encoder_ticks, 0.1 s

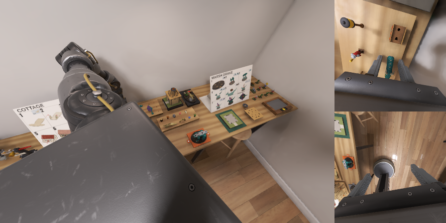R joints 131 33 -122 104 -75 30 156, 513 -280 449, 0 0 -100, 0 -100 0, 110. L joints 67 88 -132 78 -25 10 68, 188 724 37, 0 0 -100, 32 95 0, 44. Torso joints 922. Base. Head 50 53. Camera 98 58 760, 39 47 -80, 77 -64 0
3534,2423,664,3232,1197,2394,3820,110,2810,3048,541,2938,1762,2158,2825,44,922,0,0,2048,2622,2647

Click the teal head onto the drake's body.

3534,2423,664,3232,1197,2394,3820,110,2810,3047,540,2936,1762,2159,2825,4,922,0,0,2048,2621,2647
